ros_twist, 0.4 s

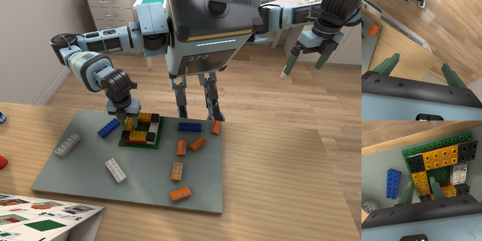R 362 -413 63, 0 -1 -100, 34 94 -1, 41. L 448 206 280, 0 0 -100, 0 100 0, 110. Base. Camera 889 -331 683, -61 15 -77, 24 97 0

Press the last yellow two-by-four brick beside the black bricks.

right_twist: {linear: {x: 0.082, y: 0.053, z: 0.092}, angular: {x: 0.00, y: 0.00, z: -0.02}}
right_gripper: {position: 0.044}
left_twist: {linear: {x: 0.000, y: 0.000, z: 0.000}, angular: {x: 0.00, y: 0.00, z: 0.00}}
left_gripper: {position: 0.110}
cmd_vel: {linear: {x: 0.000, y: 0.000}, angular: {z: 0.000}}
